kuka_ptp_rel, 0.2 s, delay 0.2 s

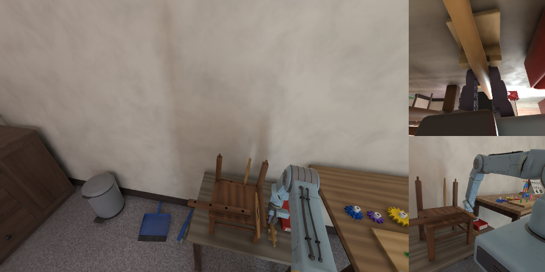R joints 7 78 -2 77 -7 53 -29, 564 -64 581, -34 10 -93, 0 -99 -10, 15. Torso joints 482. Camera 27 202 1488, 81 17 -57, 20 -98 0

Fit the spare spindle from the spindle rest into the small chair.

PTP_REL {A1 -0.25, A2 -6.15, A3 -0.50, A4 6.05, A5 0.47, A6 -3.23, A7 0.96}
GRIP(0.3)
